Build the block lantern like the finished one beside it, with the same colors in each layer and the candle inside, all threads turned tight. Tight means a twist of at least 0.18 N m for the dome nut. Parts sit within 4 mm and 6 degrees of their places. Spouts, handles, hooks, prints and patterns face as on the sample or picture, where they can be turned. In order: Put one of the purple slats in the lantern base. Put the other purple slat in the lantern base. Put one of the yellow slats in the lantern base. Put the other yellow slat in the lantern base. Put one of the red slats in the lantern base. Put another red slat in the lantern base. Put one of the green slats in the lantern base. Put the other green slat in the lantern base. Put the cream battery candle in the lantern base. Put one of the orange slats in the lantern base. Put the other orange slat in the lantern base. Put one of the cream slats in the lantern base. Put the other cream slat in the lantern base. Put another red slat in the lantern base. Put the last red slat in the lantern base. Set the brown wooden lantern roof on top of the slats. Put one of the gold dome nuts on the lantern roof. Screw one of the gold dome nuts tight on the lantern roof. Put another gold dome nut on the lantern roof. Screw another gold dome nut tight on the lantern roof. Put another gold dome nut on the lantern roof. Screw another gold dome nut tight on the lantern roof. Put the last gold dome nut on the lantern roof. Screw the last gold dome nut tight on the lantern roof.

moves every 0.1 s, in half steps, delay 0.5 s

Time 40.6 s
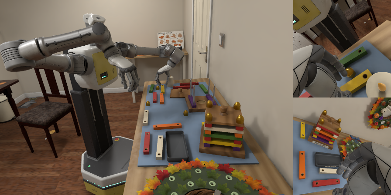C525 R475577442500600500579500439030t515527634i525574636m507573636r489575632e371532430 L520626577500600500600500495031t515472634i525425635m507426635r489425631e530585655

L501516502
L498514501
L498512501
L504508501
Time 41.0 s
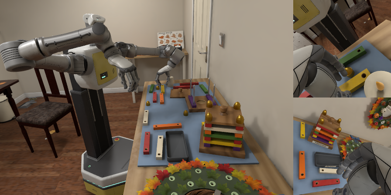C525 R475577442500600500579500439030t515527634i525574636m507573636r489575632e372532430 L520629577500600500600500494031t515472634i525425635m507426635r489425631e530586656

L511502500
L513502502
L515502501i500501500
L515502501m500503500
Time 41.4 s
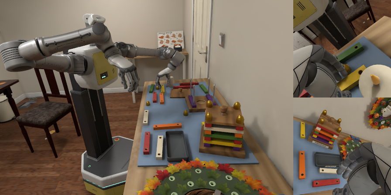C525 R475577442500600500579500439030t515527634i525574636m507573636r489575632e371532430 L520632577500600500600500494031t515472634i525425635m507426635r489425631e529588655

L513502502i500502500
L503500501m500504500
L491496503
L484494504i500501501m499505500
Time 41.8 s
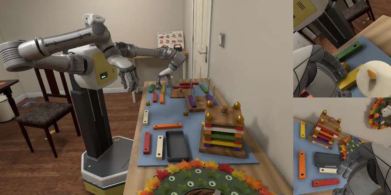C525 R475577442500600500579500439030t515527634i525574636m507573636r489575632e372532430 L522632577499600500600501494032t515472634i525425635m507423635r489425631e529588655

L484492504m500501500
L488494502i500499500m500499500
Lm500498500
hold
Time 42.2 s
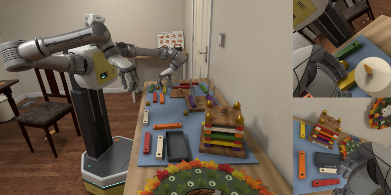C525 R475577442500600500579500439030t515527634i525574636m507573636r489575632e372532430 L523632577500600500600500494030t515472634i525427635m507426635r489425631e530588655

hold
L503490501500502500500
L507482502
L511494500500502500500e506484494
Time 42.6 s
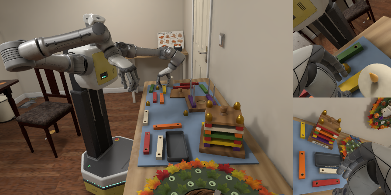C525 R475577442500600500579500439030t515527634i525574636m507573636r489575632e371532430 L521631577500600500600500494030t515472634i525426636m506427635r489425631e529588655

L511512500500502500500e504490494
L505518502e502496495
L501514502e502492499
L505506502
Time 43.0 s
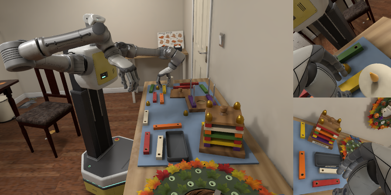C525 R475577442500600500579500439030t515527634i525574636m507573636r489575632e372532430 L522629577500600500600500493031t515472634i525426635m506426635r489425631e530587655

L511504500
L515504501
L515504501
L515504501i500503499
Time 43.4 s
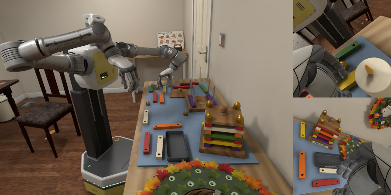C525 R475577442500600500579500439030t515527634i525574636m507573636r489575632e372532430 L523632577500600500600500492031t515472634i525426635m506426635r489425631e530584655

L513504502i500505499
L503502501i499506499
L494498502i499506499
L488494502i499506499m501501501
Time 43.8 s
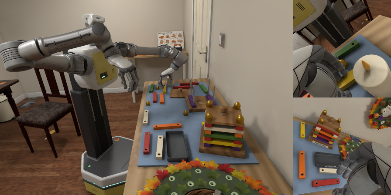C525 R475577442500600500579500439030t515527634i525574636m507573636r489575632e372532430 L525632576499600500600501492033t515472634i525422636m506426635r489425631e531584654

L486492503i500505499m501499501
Li500502500
Li500498501
Lm499500500
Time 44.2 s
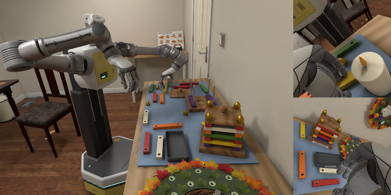C525 R475577442500600500579500439030t515527634i525574636m507573636r489575632e372532430 L526632576499600500600501492031t515472634i525424636m506427635r489425631e531584654

Li500498500
L498498501
L496488501500504500500
L496478501500506500500
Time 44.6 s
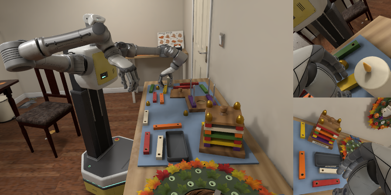C525 R475577442500600500579500439030t515527634i525574636m507573636r489575632e371532430 L525631577500600500600500492029t515472634i525429635m507426636r489425631e531583654

L492476501500506500500
L490482502500506500500
L492490503
hold
L498498501
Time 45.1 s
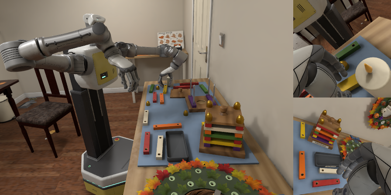C525 R475577442500600500579500439030t515527634i525574636m507573636r489575632e371532430 L525629577500600500600500490030t515472634i525426635m506426636r489425631e531583654

hold
hold
hold
L497510503500504500500
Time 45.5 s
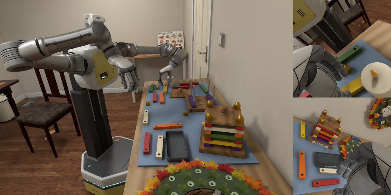C525 R475577442500600500579500439030t515527634i525574636m507573636r489575632e371532430 L523626577500600500599500487030t515472634i525426635m506426636r489425631e531581653

L497520503500506500500
L497526503
L499526503499502498500
L498524501499502498500
L496520501i500501500m500503499r500502500
Lt500497500i500504500m500506499r500505500
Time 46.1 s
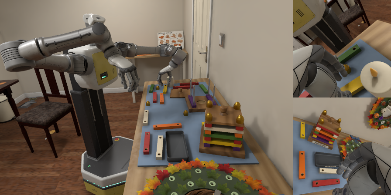C525 R475577442500600500579500439030t515527634i525574636m507573636r489575632e371532430 L523628577500600500599500485030t515472634i525426635m506426636r489425631e531582653

L496502501r500505500
Lt500497500i500504500m500505500r500505500
Lt500497500i500504500m500504500r500505500
Lt500502500i500504500m500499500r500505500
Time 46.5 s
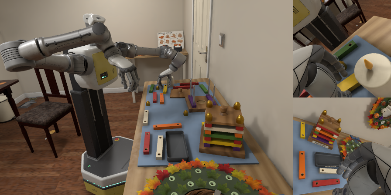C525 R475577442500600500579500439030t515527634i525574636m507573636r489575632e371532430 L523633577500600500599500484030t515472634i525426635m506426636r489425631e531585653

Li500505500r500505500
Lt501492498i500503499m500502499
Lt502482496i499505498m500506499r500502499
L499496503t503476493i499509496m500507498r500503499
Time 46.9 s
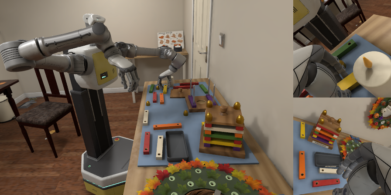C525 R475577442500600500579500439030t515527634i525574636m507573636r489575632e371532430 L523634577500600500599500484022t515470634i525431635m506433635r489433631e531586653

L499484503t502479494
L498470501t502479494i499512496m500507498
L501454497500492500500t502479494
L502446493500480500500t502479494
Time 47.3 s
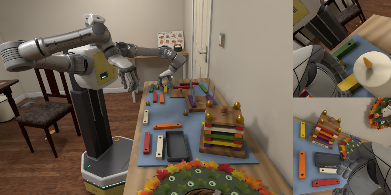C525 R475577442500600500579500439030t515527634i525574636m507573636r489575632e371532430 L523634577500600500599500484021t515470634i525433635m506434635r489435632e531586653

L506446487500470500500t502479493
L507452485500466500500t502479493e502468510
L508458482498464501500t502479493
L512462481498462501500t502479494
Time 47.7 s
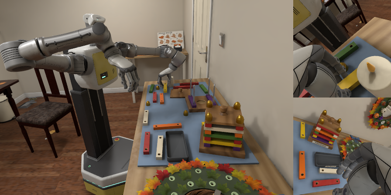C525 R475577442500600500579500439030t515527634i525574636m507573636r489575632e371532430 L523630577500600500599500484019t515469634i525433635m507434635r489435632e531584653

L511466479498462501500t502479494
L511470479500462500500t502479494m500507497
L511472477500462500500t502479494i498511497
L511474477498462501500t502479493
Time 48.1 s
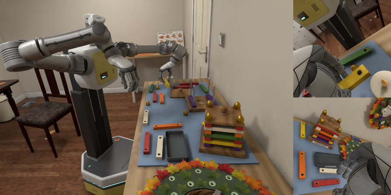C525 R475577442500600500579500439030t515527634i525574636m507573636r489575632e371532430 L524619573501600500600499507019t515469634i525433635m507434636r489435632e532578654

L511476477498462501500t502479493r500504498
L513476476499464498500t502479493
L513478476499464498500t502479493
L512478474498462501500t502479493r500503499
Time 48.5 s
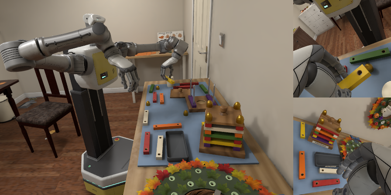C525 R475577442500600500579500439030t515527634i525574636m507573636r489575632e371532430 L527612568500600501594500535019t515469634i525433635m507434635r489435632e531574656

L512480474498462501500t502479493m499507497
L512480474499464498500t502479493
L514480474499464498500t502479494e502482499
L513480472497462499500t502479494i499511496
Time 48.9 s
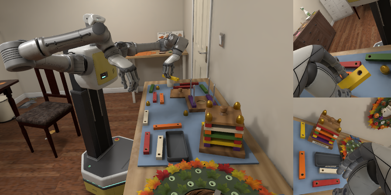C525 R475577442500600500579500439030t515527634i525574636m507573636r489575632e371532430 L530607563500600501581499559019t515469634i525433636m507434635r489436631e531571657

L515482471497462499500t502479494
L515482471500462500500t502479493
L516482469500462500500t502479493
L517482464497462499500t502479493
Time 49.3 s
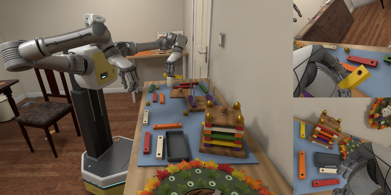C525 R475577442500600500579500439030t515527634i525574636m507573636r489575632e371532430 L533603556500600501558499581019t515468634i525433636m506434635r489435631e531567658

L518480462497464499500t502479493
L520478456499466498500t502479494
L529474440499476498500t502479494
L540472422499486498500t502479494
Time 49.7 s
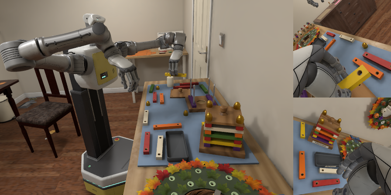C525 R475577442500600500579500439030t515527634i525574636m507573636r489575632e371532430 L537599550499600501536499593019t515469634i525433635m506434635r489435631e531565657

L544472412t502479493
L546472409t502479493
L548474408t502479493e510486392
L548478408t502479494e504484388
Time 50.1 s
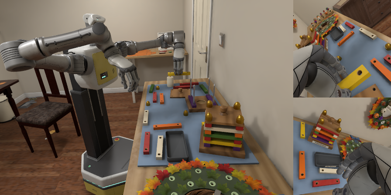C525 R475577442500600500579500439030t515527634i525574636m507573636r489575632e371532430 L541595541500600500510500599019t515469634i525433635m506434635r489435631e533563652

L547482406t502479494e496486389
L546486409t502479494
L543492414t502479493
L539500424t502479493
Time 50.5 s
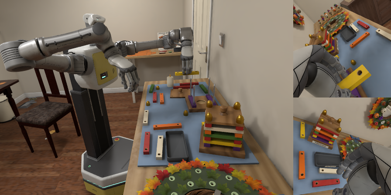C525 R475577442500600500579500439030t515527634i525574636m507573636r489575632e372532430 L551590521499600501506499600019t515469634i525433635m506434635r489435631e537561632

L528506447t502479493
L515510471t502479493
L507508491t502479493
Lt501479494
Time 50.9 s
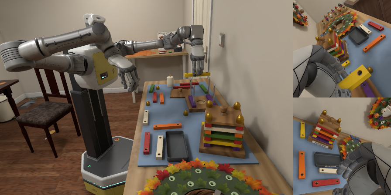C525 R475577442500600500579500439030t515527634i525574636m507573636r489575632e371532430 L563586499499600501506499600019t515469634i525433635m506434635r489435631e536557602

Lt501479494
Lt501479493
L499500503t501479493
L499508503500504500500t501479493
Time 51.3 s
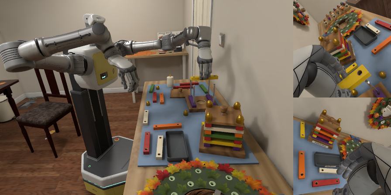C525 R475577442500600500579500439030t515527634i525574636m507573636r489575632e371532430 L567588490500600500506500600019t515469634i525433635m506434635r489435631e533557592

L498516501500510500500t501479493m500507496
L499524503t501479493
L499526503500504500500t501479494
L497522503t501479493
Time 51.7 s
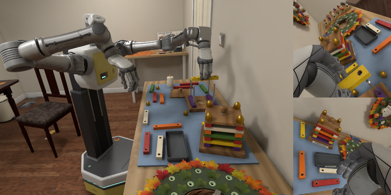C525 R475577442500600500579500439030t515527634i525574636m507573636r489575632e371532430 L568588490500600500506500600019t515469634i525433635m506434635r489435631e533557591

L497518503t501479493
L497520503t501479493
L499526503t501479493
L499544503t501479493
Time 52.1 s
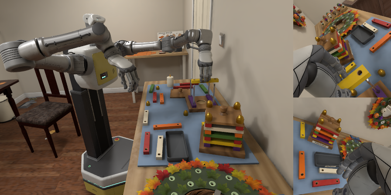C525 R475577442500600500579500439030t515527634i525574636m507573636r489575632e371532430 L568593490500600500511500599019t515469634i525433635m506434635r489435631e533560590

L499562504t501479493e500534500
L499580504t501479494e500538500
L499584503t501479494
L497576503t501479494
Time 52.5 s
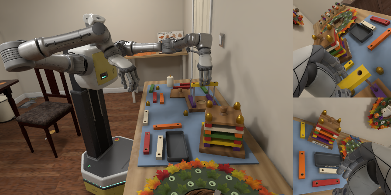C525 R475577442500600500579500439030t515527634i525574636m507573636r489575632e371532430 L568598490500600500512500599019t515469634i525433635m506434635r489435631e533562591

L497558503t501479493
L497538503t501479493m500507497
L499522503t501484495i499507498m500505498r500502499
L499508504t500495499i500503499m500502499r500501500
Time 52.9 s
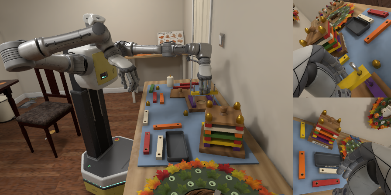C525 R475577442500600500579500439030t515527634i525574636m507573636r489575632e371532430 L568615490500600501512499599019t515469634i525433635m506434635r489435631e533571592

Lt500501500i500499500m499500500r500499500
Lm500499500
L499498503i500499500m500499500r500499500
Lt500501500i500499500m500499500r500499500
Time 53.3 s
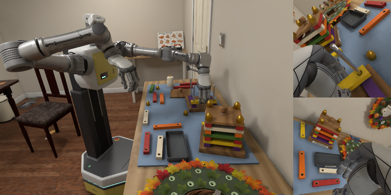C525 R475577442500600500579500439030t515527634i525574636m507573636r489575632e371532430 L568624490500600500512500599019t515469634i525433635m507434635r489436631e533576592

Lt500503500i500497500m500497500r500497500
Lt499504500i500496500m500496500r500496500
Lt500502500m500496500r500496500
Lt500499500i500498500m500497500r500494500
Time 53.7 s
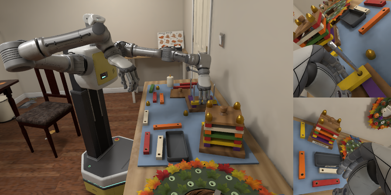C525 R475577442500600500579500439030t515527634i525574636m507573636r489575632e371532430 L568625490500600500512500599023t515471634i525432635m506433635r489434631e533577593

hold
Li500499500
Lm500499500
hold
hold
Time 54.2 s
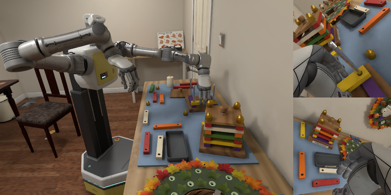C525 R475577442500600500579500439030t515527634i525574636m507573636r489575632e371532430 L568625490500600500512500599030t514474634i525428635m506429635r489430631e533577592

L499484503
L499464503
L497438503
L497416503
L499400504
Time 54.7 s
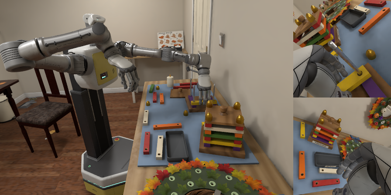C525 R475577442500600500579500439030t515527634i525574636m507573636r489575632e371532430 L568625490500600500512500599031t515473634i525427635m506426635r489426631e533577592

Re506502498 L499392504e496436484
L499396503e493436481
L497408503e492446477
L497432503
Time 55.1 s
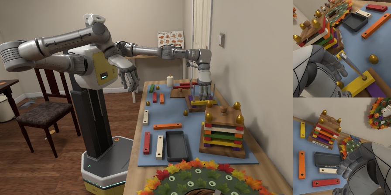C525 R475577442500600500579500439030t515527634i525574636m507573636r489575632e371532430 L568613490500600500512500599031t515473634i525427635m506426635r489426631e533571592

L499454503
L499478503
hold
hold
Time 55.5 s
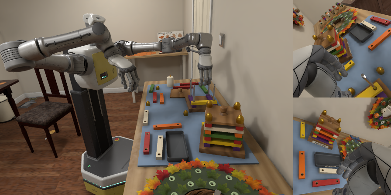C525 R475577442500600500579500439030t515527634i525574636m507573636r489575632e371532430 L568592490500600500512500599031t515473634i525427635m506426635r489426631e533559590

hold
hold
hold
L498498505
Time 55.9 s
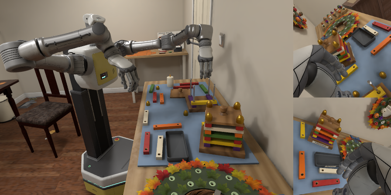C525 R475577442500600500579500439030t515527634i525574636m507573636r489575632e371532430 L568586490500600500512500599031t515473634i525427635m506426635r489426631e532555589

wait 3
B502496500
B507485500
B514471500
B520460500
B522456500
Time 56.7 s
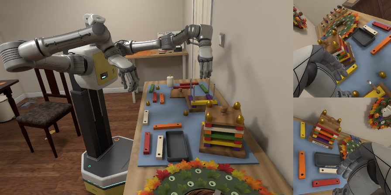C525 R475577442500600500579500439030t515527634i525574636m507573636r489575632e371532430 L568586490500600500512500599031t515473634i525427635m506426635r489426631e532555589

B520460500
B515470500
B508484500
hold
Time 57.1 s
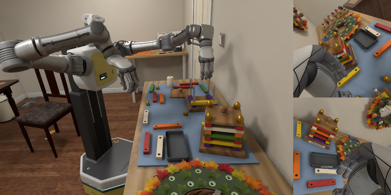C525 R475576434500600500579499439030t515527634i525574636m507573636r489575632e371532423 L568585482500600500511500599031t515473634i525427635m506426635r489426631e532555582

hold
hold
hold
hold
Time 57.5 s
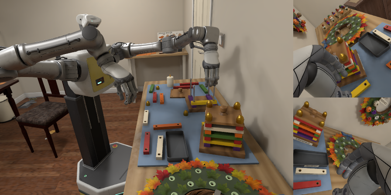C525 R474577414501600501579500439030t515527634i525574636m507573636r489575632e371532403 L567586462500600501512499599031t515473634i525426635m506426635r489425631e532555563

hold
hold
hold
hold
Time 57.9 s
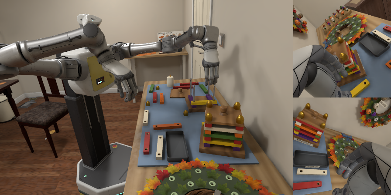C525 R474576417500600500579500439030t515527634i525574636m507573636r489575632e371532403 L567586465500600500511500599031t515473634i525426635m506426635r489425631e531555563

L501506496
L504518488
L508536480500496500500
L512556474500494500500
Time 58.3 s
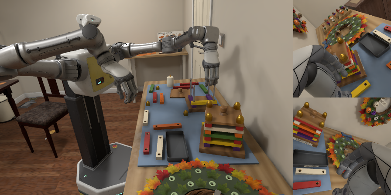C525 R474577415500600500579500439030t515527634i525574636m507573636r489575632e371532403 L567586463500600500512500599031t515473634i525426635m506426635r489425631e531555563

L514574469498494501500
L514584467497492499500
L512590468499490498500
L511590471499492498500
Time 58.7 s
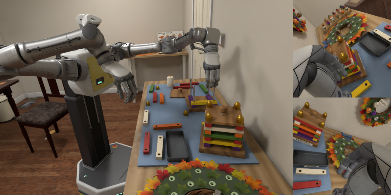C525 R474577415500600500579500439030t515527634i525574636m507573636r489575632e371532403 L568589461500600500511500599031t515473634i525426635m506426635r489425631e531556561

L509584478499492498500
L505572485499494498500
L502552495499496498500
L498534501
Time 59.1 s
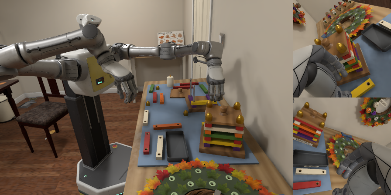C525 R474577415500600500579500439030t515527634i525574636m507573636r489575632e371532403 L571605454499600500506500600031t515473634i525426635m506426635r489425631e528563553

L497516503
hold
hold
hold
